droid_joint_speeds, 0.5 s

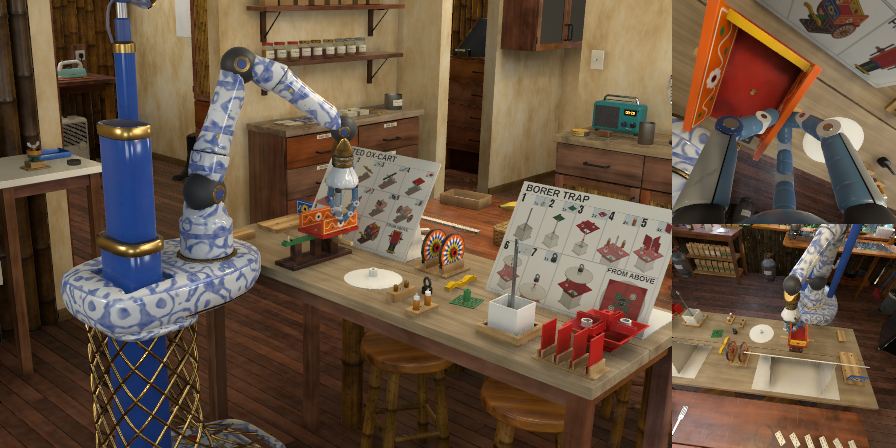R joints -10 16 -40 116 18 52 50, 417 -146 126, 3 6 -100, 1 -100 -6, 5, tips 0 -15 147, 7 5 146, -7 5 146. Torso joints 492. Base. Camera -1135 -1701 751, 67 68 -28, 71 -70 1

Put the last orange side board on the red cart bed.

[0.00, 0.00, 0.00, 0.00, 0.00, 0.00, 0.00, 0.93, 0.000, -0.017, 0.007, 0.015, 0.013, 0.007, -0.015, 0.011, 0.007, 0.000, 0.000, 0.000, 0.000]
